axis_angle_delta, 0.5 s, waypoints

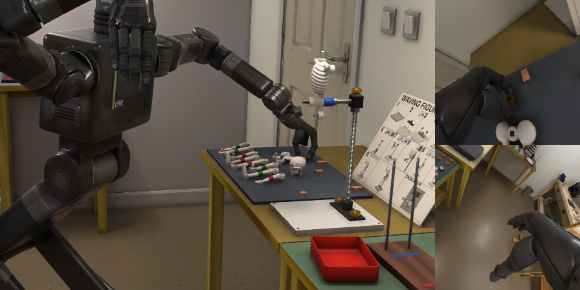R 406 -456 429, 0 0 -100, 50 -86 0, 96, tips 15 -12 123, 21 106 124, 4 106 125, -13 107 122, -28 104 102. L 373 617 16, 0 -1 -100, -64 -77 0, 17, tips 15 -31 124, 24 -62 125, 6 -63 125, -10 -40 60, -21 -39 54. Base. Camera 1025 -1500 617, -40 88 -25, 91 42 3

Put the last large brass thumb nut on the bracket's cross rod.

right position: 0.0 0.0 0.0
left position: 1.6 -2.5 3.6; rotation: 0.84 -0.31 -0.45 7.9; gripper: 0.2; thumb: 0.1 -1.4 -0.4; index: -0.1 0.8 -0.2; middle: 0.0 0.7 -0.2; ring: -0.1 -0.2 -0.3; little: 0.0 -0.2 -0.3
base: 0.0 0.0 0.0
